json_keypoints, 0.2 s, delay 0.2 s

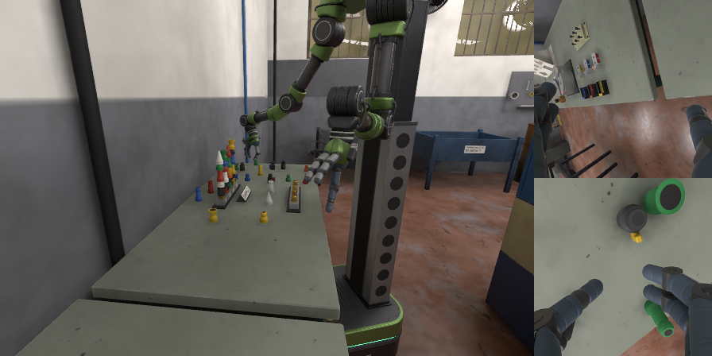R 395 -609 82, 9 -14 -99, 56 -81 17, 40, tips 0 -29 145, 12 28 147, -12 28 147. L 405 522 243, 52 49 -70, -51 -47 -72, 126, tips 0 75 145, 12 -74 147, -12 -74 147. Base. Camera 658 1074 462, -20 -93 -29, -98 21 0
{"right": {"points": [383.9, -592.2, 200.3, 378.6, -584.8, 76.9, 411.9, -633.6, 87.1], "thumb": [0.0, -29.1, 145.4], "index": [11.5, 27.9, 146.8], "middle": [-11.5, 27.9, 146.8]}, "left": {"points": [342.3, 463.6, 326.4, 367.3, 487.9, 190.3, 442.5, 556.9, 294.9], "thumb": [0.0, 75.2, 145.4], "index": [11.5, -74.1, 146.5], "middle": [-11.5, -74.1, 146.5]}, "base": [0.0, 0.0, 0.000]}

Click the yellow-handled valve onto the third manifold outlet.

{"right": {"points": [389.2, -591.0, 204.8, 384.1, -582.8, 81.5, 414.2, -634.4, 91.7], "thumb": [0.0, -29.5, 146.0], "index": [11.5, 28.3, 146.9], "middle": [-11.5, 28.3, 146.9]}, "left": {"points": [342.4, 463.3, 326.5, 367.5, 487.6, 190.5, 442.6, 556.5, 295.1]}, "base": [0.1, 0.1, 0.000]}
